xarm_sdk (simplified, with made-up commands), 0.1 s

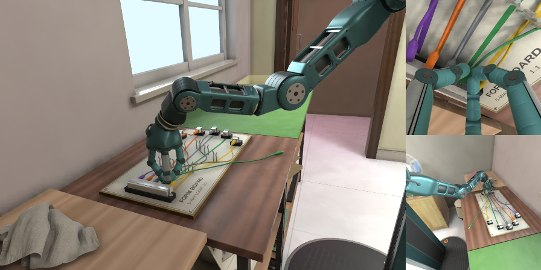R 467 443 41, -1 6 -100, -97 -25 0, 4, tips 0 -15 152, 6 3 149, -8 4 150. Base. Camera 10 852 400, 58 -73 -37, -80 -60 -7
arm.set_servo_cartesian([467.3, 443.2, 41.5, -179.9, 3.3, -75.5])
arm.set_gripper_position(21)
arm.move_thumb(0.0, -14.7, 152.1)
arm.move_index(6.0, 3.5, 148.8)
arm.move_middle(-7.6, 4.4, 149.6)
base.move(0.0, 0.0, 0.0)

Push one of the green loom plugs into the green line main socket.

arm.set_servo_cartesian([467.1, 455.7, 44.5, -179.3, 4.2, -73.2])
arm.set_gripper_position(34)
arm.move_thumb(0.0, 6.8, 140.6)
arm.move_index(-12.5, -7.1, 135.4)
arm.move_middle(11.9, -7.1, 135.1)
